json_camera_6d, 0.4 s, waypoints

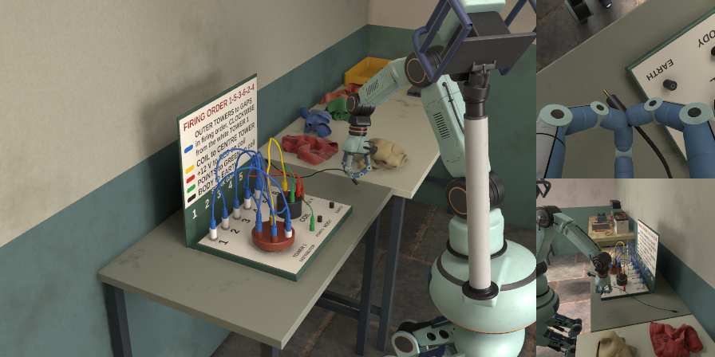R 285 -1 2023, -8 97 23, -100 -7 -3, 2, tips 0 -7 130, 10 3 132, -9 3 132. Base. Camera 1048, 0 -89 -47
{"arm": {"position": [0.285, -0.001, 2.023], "rotation": [0.017, 0.229, -0.973, -0.997, -0.074, -0.035], "gripper": 0.002, "thumb": [0.000, -0.007, 0.130], "index": [0.010, 0.003, 0.132], "middle": [-0.009, 0.003, 0.132]}, "base": [0.000, 0.000, 0.000]}

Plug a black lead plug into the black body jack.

{"arm": {"position": [0.220, 0.006, 1.939], "rotation": [0.276, 0.317, -0.907, -0.831, -0.396, -0.391], "gripper": 0.000, "thumb": [0.000, 0.001, 0.125], "index": [-0.007, -0.004, 0.120], "middle": [0.007, -0.004, 0.120]}, "base": [0.000, 0.000, 0.000]}
